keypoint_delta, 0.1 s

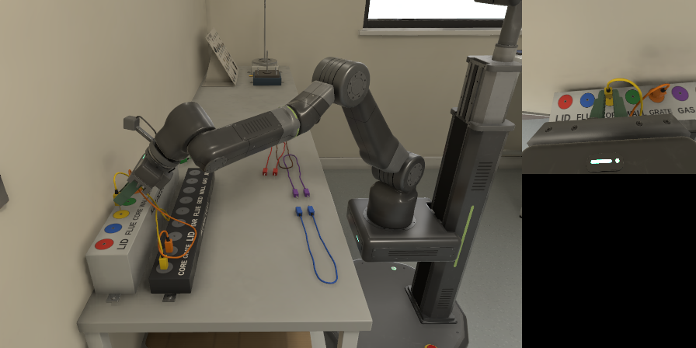R -295 421 702, -71 70 -1, -1 0 100, 13. Base. Camera 567, 0 46 89, 100 0 0

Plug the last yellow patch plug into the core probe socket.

R500504500500499513500499487 B500500500
